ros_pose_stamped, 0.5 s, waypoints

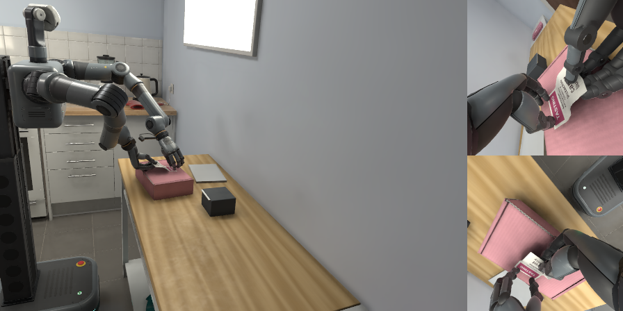R 497 -121 912, 94 14 -31, -31 -6 -95, 0, tips 17 41 123, 24 52 125, 6 53 124, -13 48 121. L 592 -108 896, 31 1 -95, -29 95 -8, 34, tips 16 -21 124, 26 -72 125, 6 -72 124, -15 -72 121. Base. Camera 253 -1598 1478, 38 87 -32, 92 -37 9
right_pose: {position: {x: 0.4966, y: -0.1207, z: 0.9115}, orientation: {x: -0.617, y: 0.525, z: -0.385, w: 0.442}}
right_gripper: {position: 0.0000}
right_thumb: {thumb_x: 0.0170, thumb_y: 0.0410, thumb_z: 0.1229}
right_index: {index_x: 0.0239, index_y: 0.0522, index_z: 0.1245}
right_middle: {middle_x: 0.0056, middle_y: 0.0531, middle_z: 0.1241}
right_ring: {ring_x: -0.0126, ring_y: 0.0478, ring_z: 0.1208}
left_pose: {position: {x: 0.5917, y: -0.1082, z: 0.8965}, orientation: {x: -0.150, y: 0.976, z: -0.017, w: 0.154}}
left_gripper: {position: 0.0340}
left_thumb: {thumb_x: 0.0163, thumb_y: -0.0215, thumb_z: 0.1237}
left_index: {index_x: 0.0258, index_y: -0.0720, index_z: 0.1248}
left_middle: {middle_x: 0.0056, middle_y: -0.0720, middle_z: 0.1244}
left_ring: {ring_x: -0.0148, ring_y: -0.0722, ring_z: 0.1211}
base: {forward: 0.0000, left: 0.0000, turn_left: 0.000}

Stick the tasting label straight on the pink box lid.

right_pose: {position: {x: 0.4971, y: -0.1206, z: 0.9111}, orientation: {x: -0.617, y: 0.525, z: -0.385, w: 0.442}}
right_thumb: {thumb_x: 0.0200, thumb_y: 0.0581, thumb_z: 0.1159}
right_index: {index_x: 0.0230, index_y: 0.0411, index_z: 0.1202}
right_middle: {middle_x: 0.0056, middle_y: 0.0470, middle_z: 0.1211}
right_ring: {ring_x: -0.0122, ring_y: 0.0485, ring_z: 0.1207}
left_pose: {position: {x: 0.5913, y: -0.1082, z: 0.8912}, orientation: {x: -0.150, y: 0.976, z: -0.016, w: 0.155}}
left_gripper: {position: 0.0344}
left_thumb: {thumb_x: 0.0165, thumb_y: -0.0211, thumb_z: 0.1237}
left_index: {index_x: 0.0257, index_y: -0.0720, index_z: 0.1249}
left_middle: {middle_x: 0.0056, middle_y: -0.0713, middle_z: 0.1241}
left_ring: {ring_x: -0.0153, ring_y: -0.0727, ring_z: 0.1211}
base: {forward: -0.0002, left: 0.0000, turn_left: 0.000}
